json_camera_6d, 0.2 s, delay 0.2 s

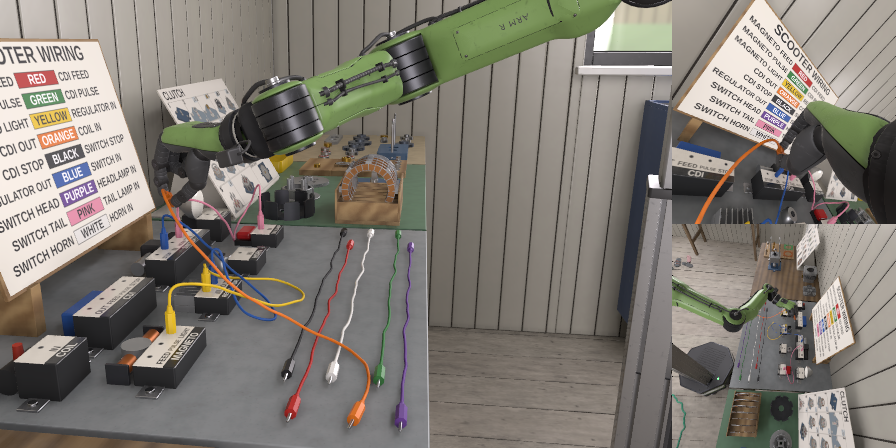R -220 -40 841, -41 72 56, -74 -62 25, 0, tips 14 37 123, 16 59 125, 7 45 63, -10 43 56. Base. Camera 358, 0 -96 -28
{"arm": {"position": [-0.220, -0.040, 0.841], "rotation": [-0.529, 0.311, -0.789, -0.744, -0.618, 0.255], "gripper": 0.000, "thumb": [0.014, 0.037, 0.123], "index": [0.016, 0.059, 0.125], "middle": [0.007, 0.045, 0.063], "ring": [-0.010, 0.043, 0.056]}, "base": [0.000, 0.000, 0.000]}

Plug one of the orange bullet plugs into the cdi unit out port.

{"arm": {"position": [-0.248, -0.022, 0.810], "rotation": [-0.588, 0.034, -0.808, -0.679, -0.563, 0.471], "gripper": 0.000, "thumb": [0.015, 0.049, 0.119], "index": [0.018, 0.048, 0.121], "middle": [0.007, 0.045, 0.063], "ring": [-0.010, 0.043, 0.056]}, "base": [0.000, 0.000, 0.000]}
